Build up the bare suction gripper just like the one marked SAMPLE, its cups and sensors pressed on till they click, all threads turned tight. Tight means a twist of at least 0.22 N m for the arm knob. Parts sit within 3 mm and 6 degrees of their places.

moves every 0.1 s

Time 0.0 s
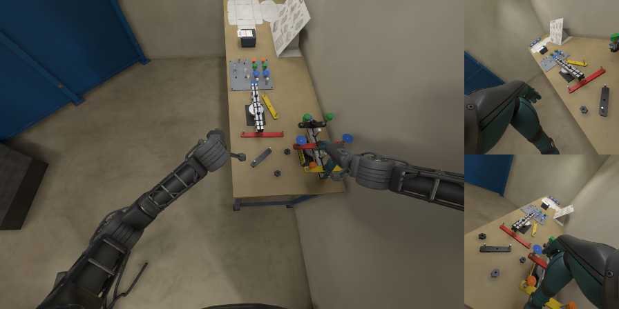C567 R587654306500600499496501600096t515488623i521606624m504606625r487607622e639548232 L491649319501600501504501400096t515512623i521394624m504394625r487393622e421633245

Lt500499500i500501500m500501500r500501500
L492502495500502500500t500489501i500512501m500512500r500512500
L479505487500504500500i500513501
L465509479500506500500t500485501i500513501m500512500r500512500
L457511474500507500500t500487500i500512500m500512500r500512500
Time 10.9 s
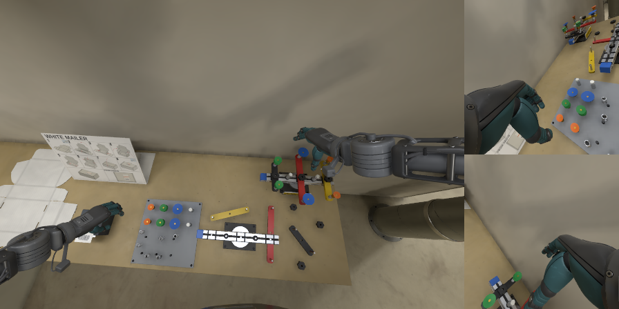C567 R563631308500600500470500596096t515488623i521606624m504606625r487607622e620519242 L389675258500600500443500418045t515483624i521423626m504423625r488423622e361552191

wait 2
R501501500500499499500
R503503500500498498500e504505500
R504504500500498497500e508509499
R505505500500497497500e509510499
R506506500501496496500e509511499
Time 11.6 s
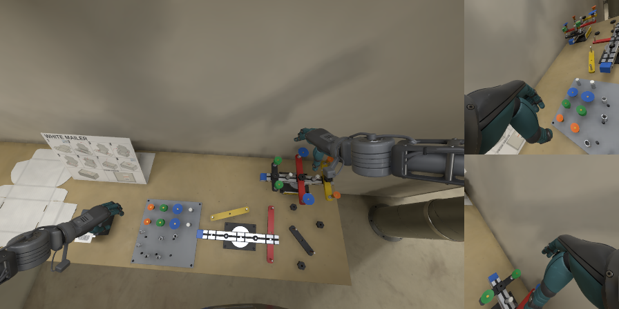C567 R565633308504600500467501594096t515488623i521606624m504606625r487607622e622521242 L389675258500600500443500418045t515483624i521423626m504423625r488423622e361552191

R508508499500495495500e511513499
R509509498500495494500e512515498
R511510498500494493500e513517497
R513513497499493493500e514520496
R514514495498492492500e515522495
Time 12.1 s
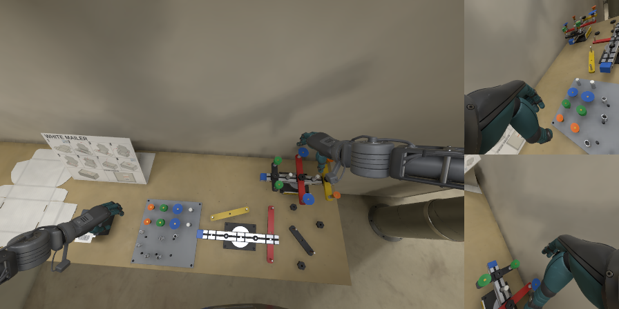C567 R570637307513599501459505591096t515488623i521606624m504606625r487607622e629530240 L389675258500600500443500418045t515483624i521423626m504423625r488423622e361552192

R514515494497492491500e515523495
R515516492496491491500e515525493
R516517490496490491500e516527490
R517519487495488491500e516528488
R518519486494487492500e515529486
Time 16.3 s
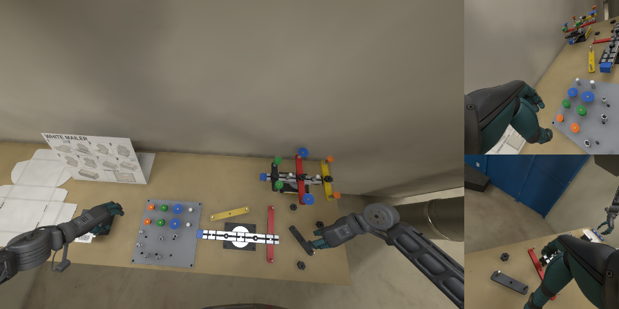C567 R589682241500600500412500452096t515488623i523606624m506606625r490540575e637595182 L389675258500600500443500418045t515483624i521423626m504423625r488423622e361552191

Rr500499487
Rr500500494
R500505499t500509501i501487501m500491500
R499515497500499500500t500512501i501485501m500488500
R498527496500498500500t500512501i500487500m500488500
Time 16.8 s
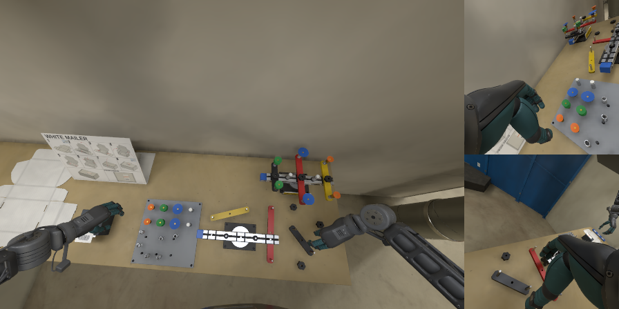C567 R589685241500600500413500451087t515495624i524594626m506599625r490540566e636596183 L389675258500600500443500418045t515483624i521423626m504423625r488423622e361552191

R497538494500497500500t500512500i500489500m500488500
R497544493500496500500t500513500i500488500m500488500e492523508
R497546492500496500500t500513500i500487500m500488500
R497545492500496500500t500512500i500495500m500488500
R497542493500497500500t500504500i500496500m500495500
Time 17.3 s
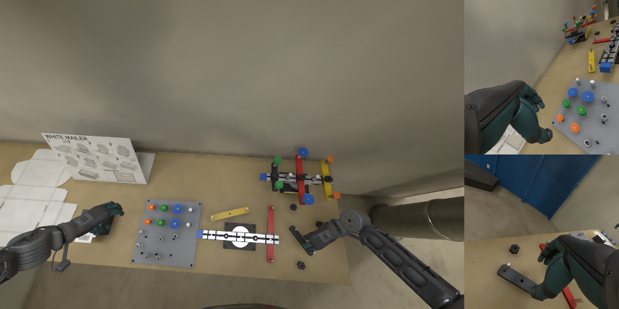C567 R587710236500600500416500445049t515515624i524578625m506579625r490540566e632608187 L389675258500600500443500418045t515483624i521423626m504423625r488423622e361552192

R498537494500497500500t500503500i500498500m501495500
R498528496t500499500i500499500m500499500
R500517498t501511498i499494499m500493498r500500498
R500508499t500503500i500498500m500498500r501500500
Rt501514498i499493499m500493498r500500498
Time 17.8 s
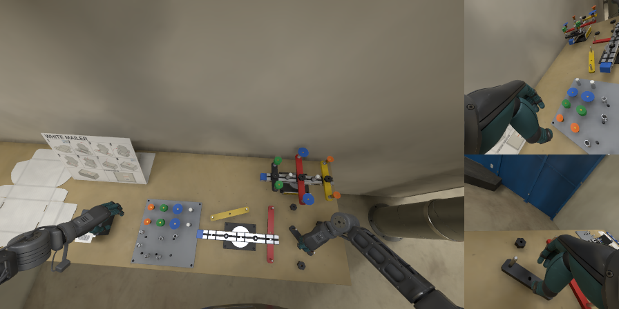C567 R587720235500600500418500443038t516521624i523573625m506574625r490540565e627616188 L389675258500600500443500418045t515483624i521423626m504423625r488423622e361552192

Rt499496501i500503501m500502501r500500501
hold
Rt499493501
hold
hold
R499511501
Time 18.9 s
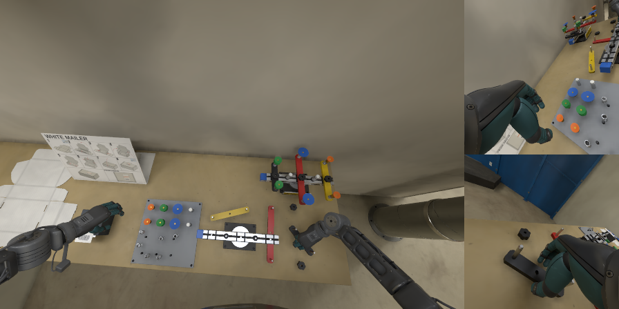C567 R586732235500600499417499444043t515518624i523576626m506575625r490540566e621624191 L389675258500600500443500418045t515483624i521423626m504423625r488423622e361552191

R500506500
hold
hold
Rt500513500i500487500m500488500
hold
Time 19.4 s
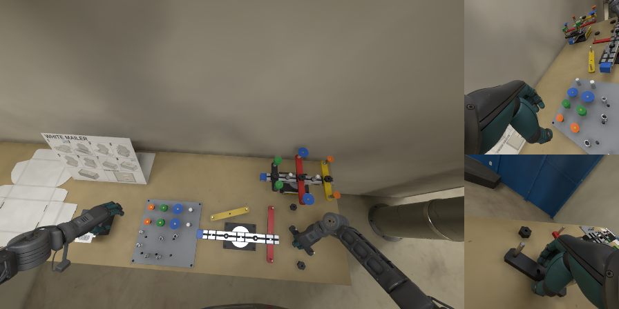C567 R585734235500600499417499444032t515523625i524572626m506570626r490540566e620625191 L389675258500600500443500418045t515483624i521423626m504423625r488423622e361552191

Rt500509500i500490499m500491500
Rt501510497i500496498m500497498r500500499
Rt503525491i499490496m500490495r500500497
Rt505538482i498482493m499483491
R500494500t505538482i497480493m499481491r500500497
R499484500t505538482i497479493m499479491r500500497
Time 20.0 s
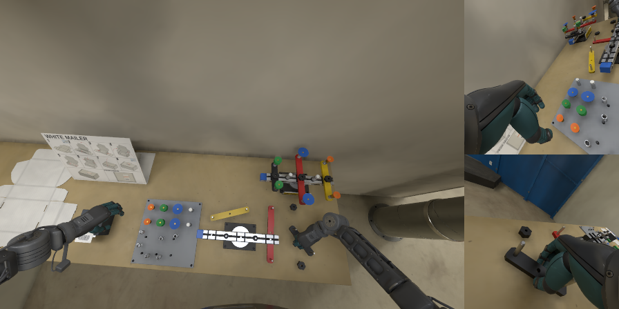C567 R585733235500600500417500444024t515529624i524568625m506568625r490541563e620624191 L389675258500600500443500418045t515483624i521423626m504423625r488423622e361552191

R491473501500501500500
R479465502500504500500m499480491r500500497
R469460502500506500500t504538482r500501497e508487488
R466457501500506500500
R464457502500506500500r500501497
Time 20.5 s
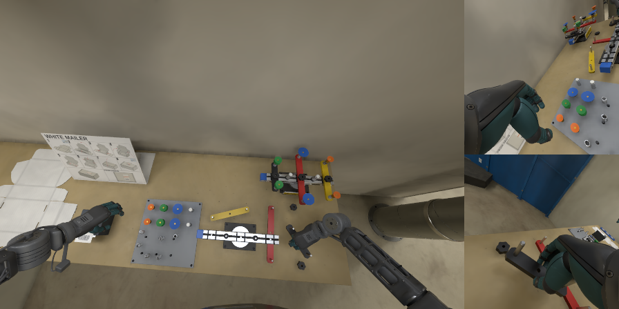C567 R574715236500600500413500450024t515529624i523568625m506567625r490541558e625617186 L389675258500600500443500418045t515483624i521423626m504423625r488423622e361552191

R462458503500507500500
R458464502500507501500
R452472502500508501500r500501499e488512494
R447481503500509500500e478523495
R444490504500510500500e472528496
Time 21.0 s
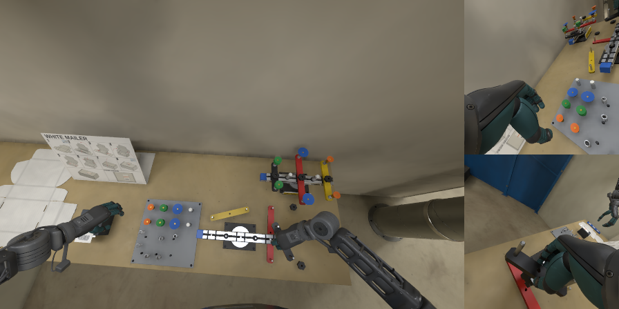C567 R550698238501600500407501463024t515529624i523568625m506567625r490543556e621620183 L389675258500600500443500418045t515483624i521423626m504423625r488423622e361552191

R444495504500511501500e467530497
R444498503500510501500e463530497
R443499503500510501500e460528498
R443499504500510501500e457525498
R443499503500510500500e455523498
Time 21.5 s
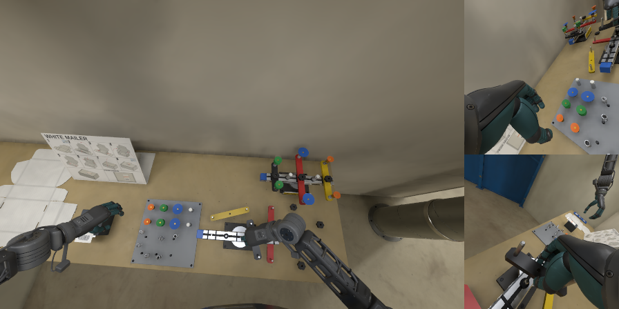C567 R520696240500600500402500481024t515529624i523568625m506567625r490543556e601635182 L389675258500600500443500418045t515483624i521423626m504423625r488423622e361552191

R443499503500510500500e454520498
R443499503500510501500e453517498
R444499503500510501500e455513500
R445501503500510500500e466511511
R448503504500510500500e478511524
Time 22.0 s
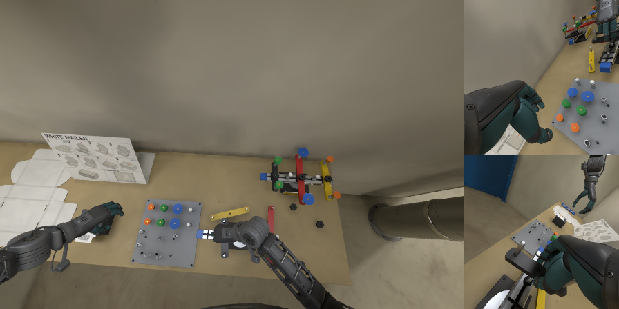C567 R490697242500600499400500500024t515529624i523568625m506567625r490543556e578644184 L389675258500600500443500418045t515483624i521423626m504423625r488423622e361552192

R459507503500508501500e489509527
R476511501500504501500e498506523
R490511500e502502515
R498506501501501500500e503501507
R500501500e502500502
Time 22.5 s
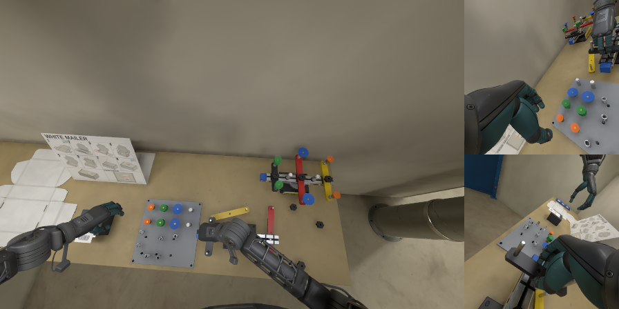C567 R478701243500600499400500507024t515529624i523568625m506567625r490543556e575647194 L389675258500600500443500418045t515483624i521423626m504423625r488423622e361552191

Re501500500
hold
hold
R501502501499499501500t503538483
R502504502498498502500
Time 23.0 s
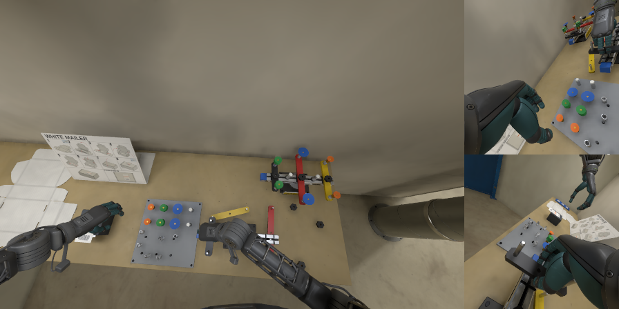C567 R478702243499600499400499507024t514529624i523567625m506567625r490543556e576647194 L389675258500600500443500418045t515483624i521423626m504423625r488423622e361552191

R503506502
R501506501
R500506500t504537483i498480493
R499506500
R501507500t504536484
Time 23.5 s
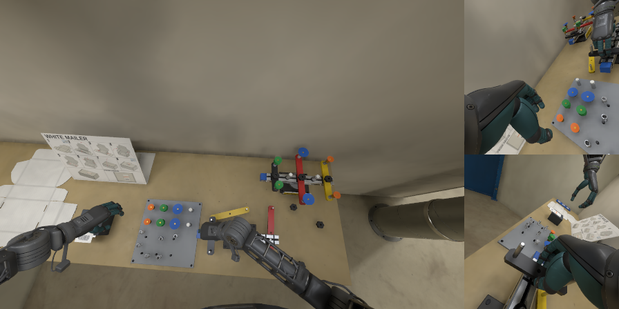C567 R478705244498600498400498506024t513529624i524567625m506568625r490543556e577647196 L389675258500600500443500418045t515483624i521423626m504423625r488423622e361552191

R501507500
R501505500
hold
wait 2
Rt502519494i499490497m500490496
Rt500499500i500499500m500499500
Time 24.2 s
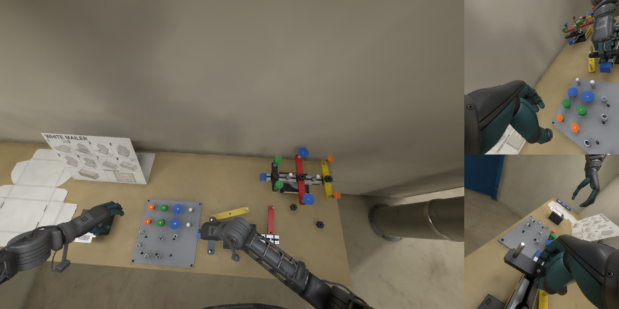C567 R478707244498600498400498506024t513529624i524567625m506568625r490543556e577647196 L389675258500600500443500418045t515483624i521423626m504423625r488423622e361552191

Rt500498500i500502500m500502500
Rt500496500i500504500m500504500
Rt500493500i500506500m500506500r500499502
R501500500t501493500i499506500m500506500r500499505
Rt501496500i499504500m500503500r500497507
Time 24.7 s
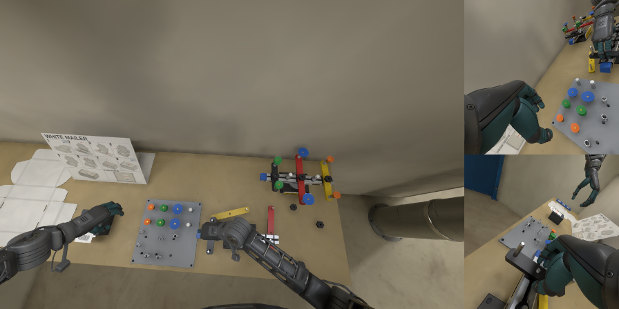C567 R479707244498600498400498506035t513523624i524573626m506573625r490542557e577647196 L389675258500600500443500418045t515483624i521423626m504423625r488423622e361552191

Rt501499500i500499500m500499500r500498506
Rr500499505
hold
Ri500499500
Rr500500501
hold
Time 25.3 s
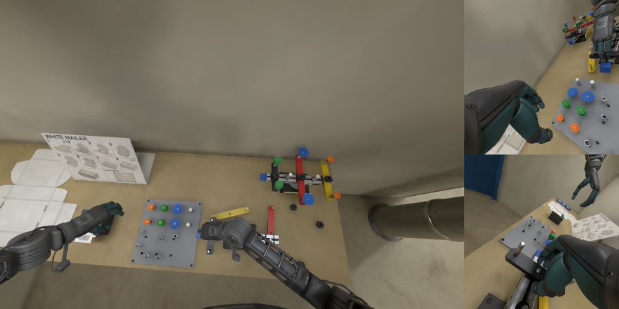C567 R479707244498600498400498506038t514520624i524573626m506574625r490540565e577647196 L389675258500600500443500418045t515483624i521423626m504423625r488423622e361552191

R502493501t501498500i500503500m500502500
R506479502501502500500
R517469504503504499500
R531465507506507499500t500499500
R542475511508509498500e530488479
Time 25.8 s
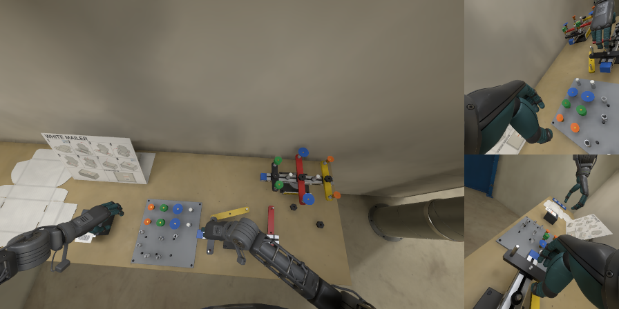C567 R486695246499600503401499512042t515518624i524576626m506575625r490540566e583645192 L389675258500600500443500418045t515483624i521423626m504423625r488423622e361552191

R548494512508510497500e531485478
R550509513508511496500
R552515514509512496500
R552516514510512496500
R551516514510511495500
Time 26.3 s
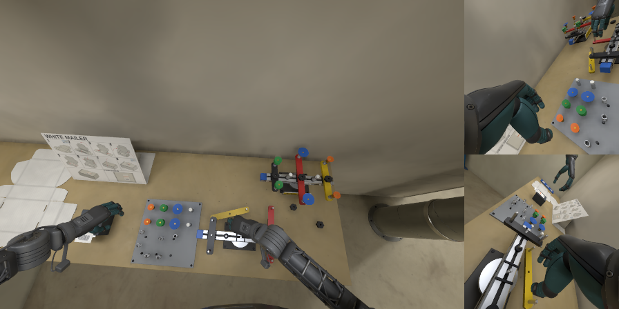C567 R513698253507598518405501532042t515518624i524576626m506575625r490540566e600636181 L389675258500600500443500418045t515483624i521423626m504423625r488423622e361552191

R550515514509511495500
R551515514509512495500e510483478
R551516513509512496500e505485477
R551517513509511496500e500488479
R551516514509511495500e496491480
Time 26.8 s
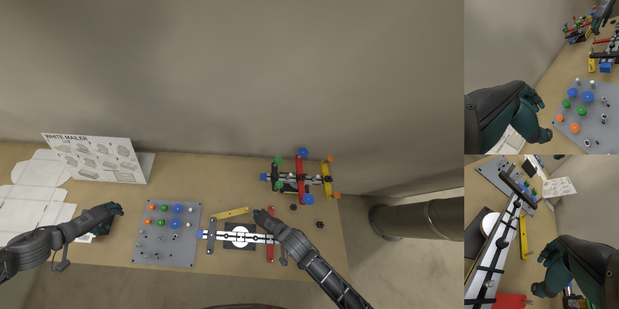C567 R538705260519594529413502550042t515518624i524576626m506575625r490540566e605627171 L389675258500600500443500418045t515483624i521423626m504423625r488423622e361552191

R551516514509512495500
R550519514509512495500
R548523513508511495500
R543527512507510495500
R537531511506509495500
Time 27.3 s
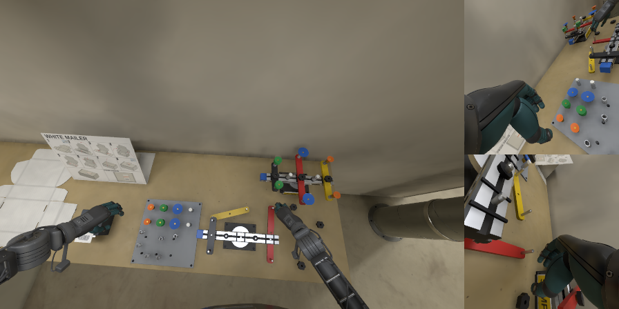C567 R567717268535586538426500568042t515518624i524576626m506575625r490540566e598628164 L389675258500600500443500418045t515483624i521423626m504423625r488423622e361552191

R530527509504506496500
R524515508502503498500
R517505506501502499500
R508501503
hold
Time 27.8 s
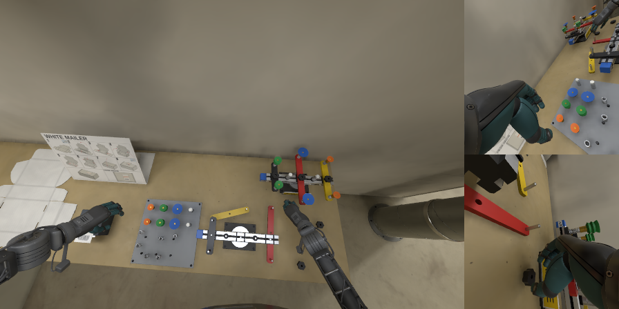C567 R579725271540583539431500572042t515518624i524576626m506575625r490540566e594631166 L389675258500600500443500418045t515483624i521423626m504423625r488423622e361552191

hold
hold
R500500500
hold
hold
R503511502
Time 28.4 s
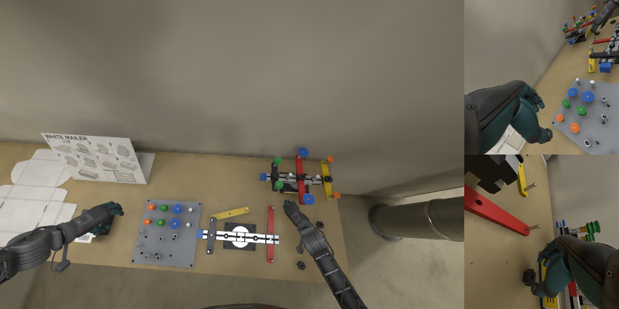C567 R579725271541583539431500572042t515518624i524576626m506575625r490540566e594631166 L389675258500600500443500418045t515483624i521423626m504423625r488423622e361552191

R506520504500501499500
R506520505
R505513504
R504506503
hold
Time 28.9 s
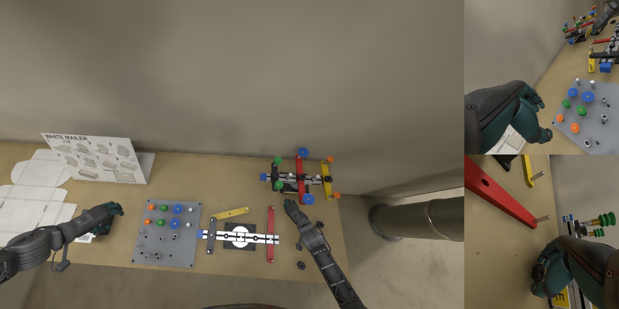C567 R581732273542582538432500573042t515518624i524576626m506575625r490540566e592634170 L389675258500600500443500418045t515483624i521423626m504423625r488423622e361552191

hold
Rt500505500i500494500m500495500
hold
Ri500494500m500495500
Rt500504500i500494500m500495500
Rt500503500i500494500m500495500
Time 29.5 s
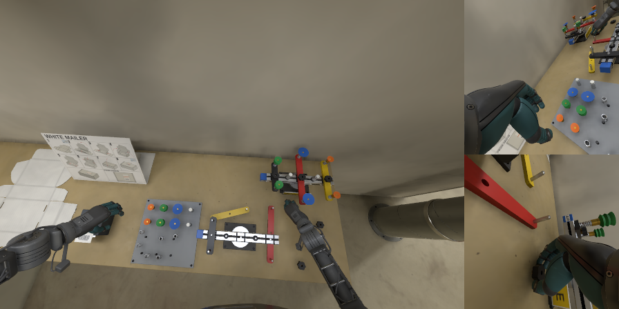C567 R581732273542582538432501573031t515523624i524569626m506570625r490540566e592634170 L389675258500600500443500418045t515483624i521423626m504423625r488423622e361552191

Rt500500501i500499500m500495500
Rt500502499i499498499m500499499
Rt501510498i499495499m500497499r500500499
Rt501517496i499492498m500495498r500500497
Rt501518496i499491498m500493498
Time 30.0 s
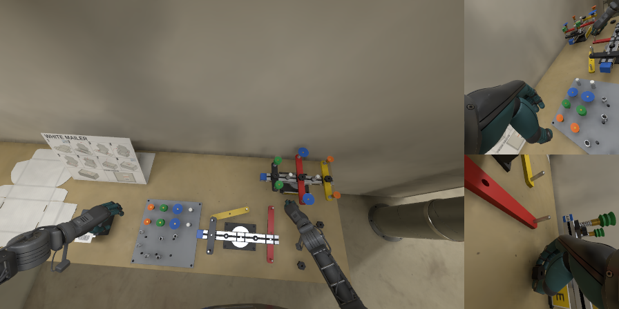C567 R581732273542582538432501573028t515524624i524567626m506567625r490540565e592634170 L389675258500600500443500418045t515483624i521423626m504423625r488423622e361552191

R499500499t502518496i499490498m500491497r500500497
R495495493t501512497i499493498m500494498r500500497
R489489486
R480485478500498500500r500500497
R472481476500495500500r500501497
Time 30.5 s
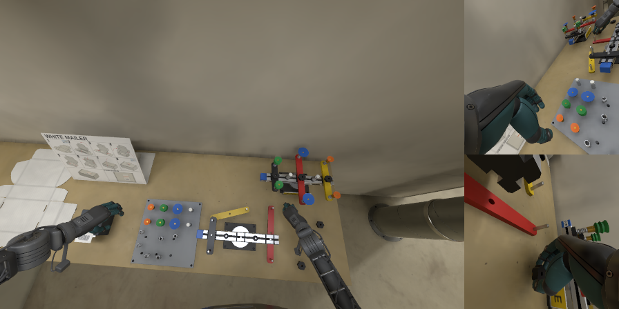C567 R577728268541583539431501572027t515524624i524566625m506567625r490540560e590632164 L389675258500600500443500418045t515483624i521423626m504423625r488423622e361552191

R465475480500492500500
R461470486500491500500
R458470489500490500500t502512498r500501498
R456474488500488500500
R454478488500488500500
